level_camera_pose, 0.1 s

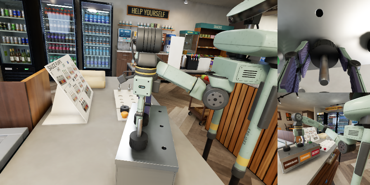R 28 250 453, 0 100 0, -22 0 -98, 56. Base. Camera 397, 3 34 94, 100 -8 0
R507562363500600500478500402056 B500500500

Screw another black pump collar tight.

R507562363500600500478500402016
